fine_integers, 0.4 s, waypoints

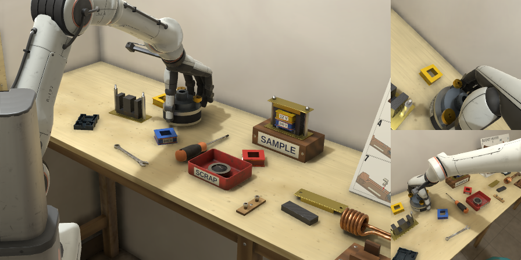R 666 -376 38, 1 0 -100, 82 -57 1, 104, tips 25 2 179, 30 128 178, 5 127 178, -17 124 172, -39 126 155. Base. Camera -1066 -262 799, 90 -8 -43, -8 -100 1
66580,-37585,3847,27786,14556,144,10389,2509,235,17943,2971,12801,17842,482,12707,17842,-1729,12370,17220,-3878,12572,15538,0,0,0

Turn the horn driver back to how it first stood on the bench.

66484,-38046,5742,27218,15630,130,8817,2292,3862,17946,2930,10344,17730,537,11633,17725,-1733,12348,17219,-3877,12641,15536,-4,-4,-5
